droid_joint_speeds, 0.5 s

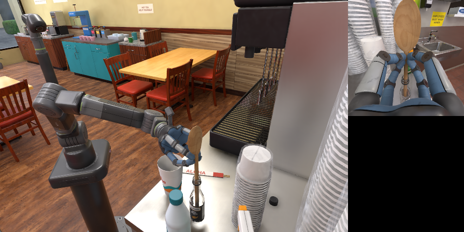R joints -94 -34 -114 97 43 -57 68, 512 -513 253, 40 -92 3, -65 -30 -70, 5, tips 0 -11 144, 13 2 145, 3 11 144, -11 -2 144. Camera 410 -949 633, 11 87 -49, 99 -16 -6

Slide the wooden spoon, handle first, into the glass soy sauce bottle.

[-0.03, -0.09, -0.05, 0.08, -0.13, -0.09, 0.11, 1.00, 0.000, 0.000, 0.000, 0.000, 0.000, 0.000, 0.000, 0.000, 0.000, 0.000, 0.000, 0.000]
